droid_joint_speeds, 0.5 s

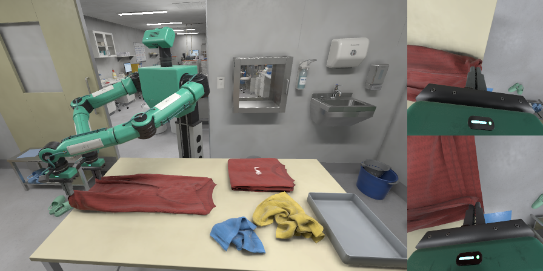R joints 72 32 -102 91 -107 70 35, 574 -141 35, -1 0 -100, 48 -88 0, 3. L joints 72 -6 -78 35 69 -83 -112, 747 -32 116, 0 0 -100, 47 -88 0, 2. Torso joints 735. Base. Camera 963 849 679, -76 -50 -42, -54 84 -4

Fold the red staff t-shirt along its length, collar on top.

[-0.02, -0.05, 0.01, -0.09, 0.01, -0.02, -0.04, 0.95, 0.00, -0.01, 0.00, -0.01, 0.00, 0.01, 0.00, 1.00, 0.000, 0.000, 0.000, 0.000]
